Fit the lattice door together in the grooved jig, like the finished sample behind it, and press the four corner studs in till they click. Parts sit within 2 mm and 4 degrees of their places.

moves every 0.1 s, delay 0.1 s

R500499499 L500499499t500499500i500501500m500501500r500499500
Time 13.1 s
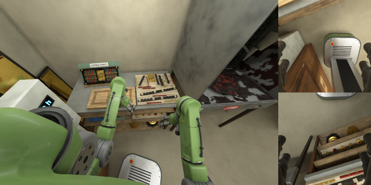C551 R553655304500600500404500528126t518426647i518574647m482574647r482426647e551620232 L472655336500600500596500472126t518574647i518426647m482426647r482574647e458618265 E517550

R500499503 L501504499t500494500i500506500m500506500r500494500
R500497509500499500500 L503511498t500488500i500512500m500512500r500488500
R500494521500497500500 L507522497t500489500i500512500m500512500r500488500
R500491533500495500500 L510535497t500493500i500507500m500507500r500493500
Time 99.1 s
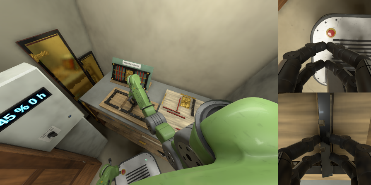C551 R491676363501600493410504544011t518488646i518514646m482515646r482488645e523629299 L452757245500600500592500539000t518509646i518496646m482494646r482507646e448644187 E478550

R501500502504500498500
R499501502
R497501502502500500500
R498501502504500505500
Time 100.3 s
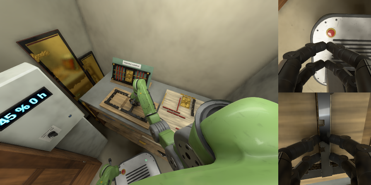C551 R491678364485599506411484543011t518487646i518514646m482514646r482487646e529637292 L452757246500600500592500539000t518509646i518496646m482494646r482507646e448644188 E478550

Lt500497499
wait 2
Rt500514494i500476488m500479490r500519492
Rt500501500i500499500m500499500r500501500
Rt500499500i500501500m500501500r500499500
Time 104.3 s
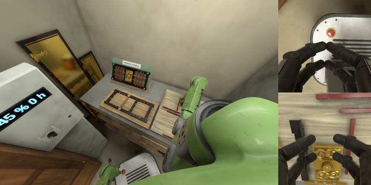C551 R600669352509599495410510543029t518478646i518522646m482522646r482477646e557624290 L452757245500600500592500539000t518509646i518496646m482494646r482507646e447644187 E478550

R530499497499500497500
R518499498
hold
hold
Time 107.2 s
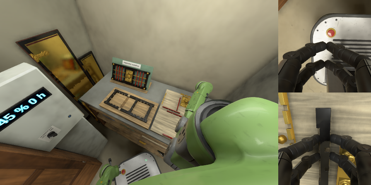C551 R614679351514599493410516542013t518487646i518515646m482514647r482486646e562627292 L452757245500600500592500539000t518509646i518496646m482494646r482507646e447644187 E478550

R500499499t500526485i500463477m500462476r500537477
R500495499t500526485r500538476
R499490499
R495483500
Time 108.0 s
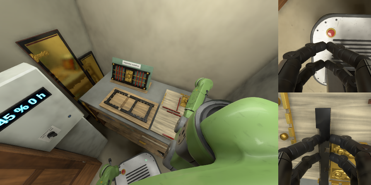C551 R606670351514599494410515542011t518488646i518514645m482514646r482486646e558625291 L452757245500600500592500539000t518509646i518496646m482494646r482507646e447644187 E478550

R447495504500501503500
R444498504500500503500e481500490
R444499504500500503500e482499490 Le500499501
R444500505e483501493
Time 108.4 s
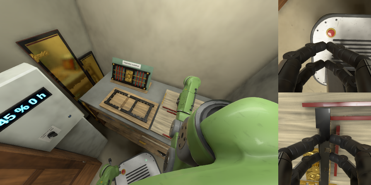C551 R583669353511599495410512542011t518488646i518514645m482514646r482486646e550625287 L452757245500600500592500539000t518509646i518496646m482494646r482507646e447644188 E478550

R444500505501500503500e485503494
R444500505501500503500e486502496
R444500504500500503500e487502497
R444500504500500503500e488501500
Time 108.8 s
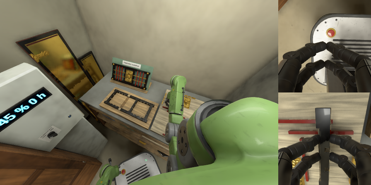C551 R560669355508600495410509542011t518488646i518514645m482513646r482486646e544626285 L452757245500600500592500539000t518509646i518496646m482494646r482507646e447644187 E478550

R444500504501500503500e488498500
R444499505501501503500e489498502
R444499504501501503500e488500505
R445500505501500503500e488502507
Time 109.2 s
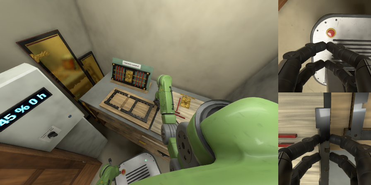C551 R540669357505600496410507543011t518488646i518514645m482513646r482486646e541626285 L452757245500600500592500539000t518509646i518496646m482494646r482507646e447644188 E478550

R445500504501500503500
R445499504500500503500
R444499504500500503500
R444500505501500503500
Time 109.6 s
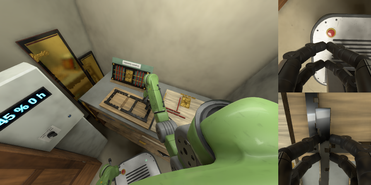C551 R514668359502600496410504543011t518488646i518514645m482513646r482486646e533626290 L452756245500600500592500539000t518509646i518496646m482494646r482507646e447644187 E478550

R445500505501500503500
R445499505501500503500
R445499505501500504500
R445499505
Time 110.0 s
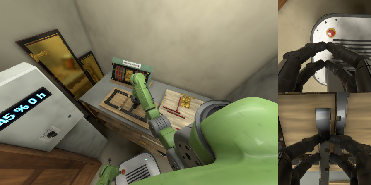C551 R491669361499600497410501543011t518488646i518514645m482513646r482486646e525627296 L452756245500600500592500539000t518509646i518496646m482494646r482507646e447644187 E478550

R446499504501500503500
R448500504502500503500
R452501504
R463501503501500503500
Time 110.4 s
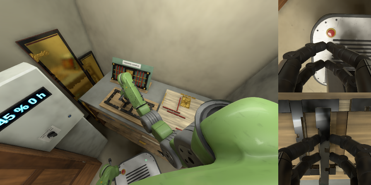C551 R470669362497600498410498543011t518488646i518514645m482513646r482486646e514626302 L452756245500600500592500539000t518509646i518496646m482494646r482507646e448644187 E478550

R476501502
R489501501
hold
hold
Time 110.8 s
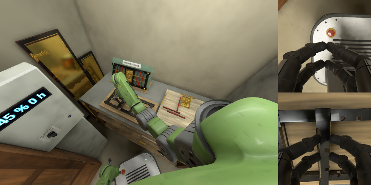C551 R463670363495600498410497543011t518488646i518514645m482513646r482486646e511625304 L452756245500600500592500539000t518509646i518496646m482494646r482507646e448644187 E478550

hold
hold
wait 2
R502500499
hold
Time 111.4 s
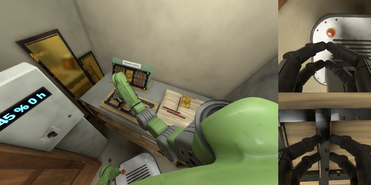C551 R463670363495600498410496543011t518488646i518514645m482513646r482486646e511625303 L452756245500600500592500539000t518509646i518496646m482494646r482507646e448644187 E478550

hold
hold
R501504499500499500500
R501510499501498500500
R501512499e502503498
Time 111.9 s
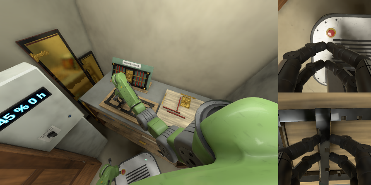C551 R464671363495600498410496542011t518488646i518514645m482513646r482486646e511626303 L452756245500600500592500539000t518509646i518496646m482494646r482507646e448644187 E478550

R501509499e501501499
R502505501e501500502
R503503503e501501503
R503503503502500499500e500502499
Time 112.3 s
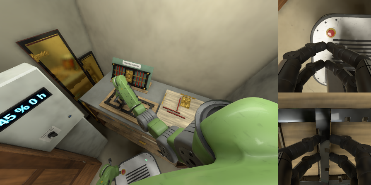C551 R464675363495600499409496542011t518488646i518514645m482513646r482486646e512627303 L452757245500600500592500539000t518509646i518496646m482494646r482507646e448644187 E478550

R503502501504500498500e500503497
R504502499
R505501498501500499500
R503501499498500495500
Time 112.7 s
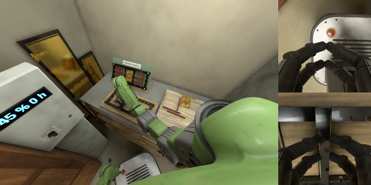C551 R465676363496600502409496541011t518488646i518514645m482514646r482487646e513628302 L452757245500600500592500539000t518509646i518496646m482494646r482507646e448644187 E478550

R501502500496500490500
R500502501494500487500
R499503501494500488500
R499503502497500492500
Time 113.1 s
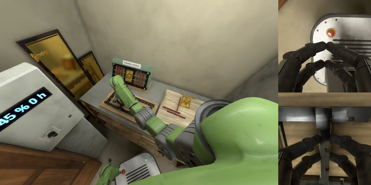C551 R465677363510599495410511541011t518488646i518514645m482514646r482487646e506621307 L452757245500600500592500539000t518509646i518496646m482494646r482507646e448644187 E478550

R500502503499500497500
R501501501
R501502499
hold
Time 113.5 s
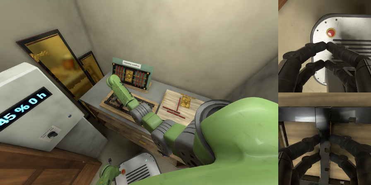C551 R464678364515599494410516541011t518488646i518514645m482514646r482486646e504620308 L452757246500600500592500539000t518509646i518496646m482494646r482507646e448644187 E478550

hold
R501500499
hold
Rt500520490i500472486m500470484r500530483
Rt500507497i500490497m500489496r500511496
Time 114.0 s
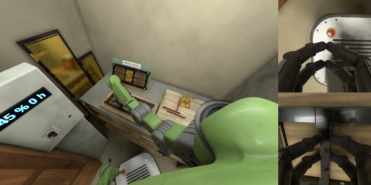C551 R464678363515599494410516541011t518488646i518514645m482514646r482486646e504620308 L452757245500600500592500539000t518509646i518496646m482494646r482507646e448644187 E478550

Rt500499500i500501500m500501500r500499500
R500494500t500499500r500499500
R500488500t500499500i500502500m500502500r500499500
R501486500t500499500i500502500m500502500r500498500
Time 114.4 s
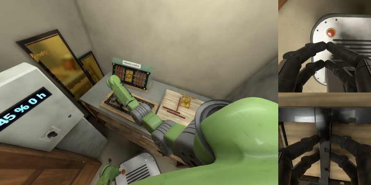C551 R464677363514599494410516541015t518485646i518516646m482516646r482484647e504619308 L452757245500600500592500539000t518509646i518496646m482494646r482507646e448644187 E478550

R505488499500499500500t500499500
R514488501499496501500t500497500i500503500m500503500r500497500
R525487503499493501500t500500499i500499500m500499500r500501500
R538489505499490501500t500500499i500498500m500499500r500501500
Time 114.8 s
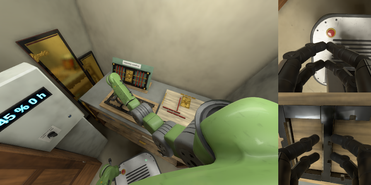C551 R466672363514599494409515539018t518484646i518518646m482517646r482482647e505618307 L452757245500600500592500539000t518509646i518496646m482494646r482507646e448644187 E478550

R548493507499487502500t500501500i500499501m500498500r500502500
R554497508498485502500i500499500m500498499r500502499
R555498508498484502500t500506499i500492497m500491497r500510497
R555499507498484502500t500501500i500498500m500498500r500502500e527498493 Le500500499
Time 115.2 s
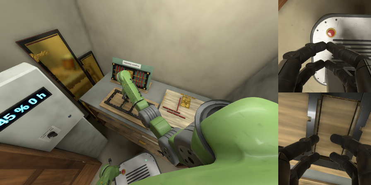C551 R484669366512599495403513522018t518484646i518517646m482516646r482484646e516620305 L452757245500600500592500539000t518509646i518496646m482494646r482507646e448644187 E478550

R555500507499485501500t500505498i500491497m500492497r500508497
R555500508499485501500t500497501i500503502m500504502r500496502
R555500508499484501500
R555500508499484501500
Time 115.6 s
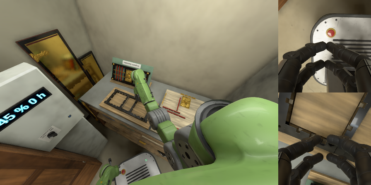C551 R506669370510599495400510500007t518488645i518511645m482510644r482490644e526620302 L452756245500600500592500539000t518509646i518496646m482494646r482507646e448644187 E478550

R554500507499485502500
R554499508500485502500
R554499507500484501500r500499500
R555499507500484501500
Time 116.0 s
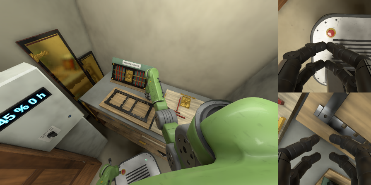C551 R528669374507600496403506478015t518484646i518516647m482515647r482485647e535619301 L452757245500600500592500539000t518509646i518496646m482494646r482507646e447644187 E478550

R554499507500485501500
R554499508500485501500
R554500508500484501500e520491508
R554499507500484501500
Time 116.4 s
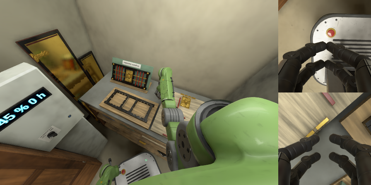C551 R551669377506600497410504457015t518484646i518516647m482515647r482484647e543618303 L452757245500600500592500539000t518509646i518496646m482494646r482507646e447644187 E478550

R554499507500485501500
R554499507501485501500
R554499508501485501500
R553499507501484501500
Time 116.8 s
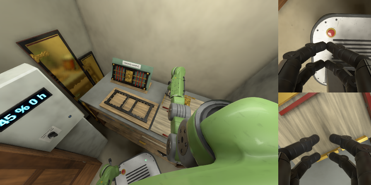C551 R576670381503600498424501436015t518484646i518516647m482515647r482484647e555613309 L452757245500600500592500539000t518509646i518496646m482494646r482507646e447644187 E478550

R554498507501484501500
R554498507501485501500
R553498508501485501500
R550499507502485501500
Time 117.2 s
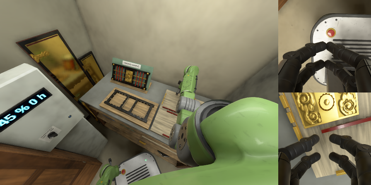C551 R596670384501600498438499422015t518484646i518516647m482515647r482484647e564609315 L452757245500600500592500539000t518509646i518496646m482494646r482507646e447644187 E478550

R546498506502486500500e528486514
R535498504501490500500e522491511 Le500502498
R523498503501494500500e515495508
R510498502e507499503 Le500499501
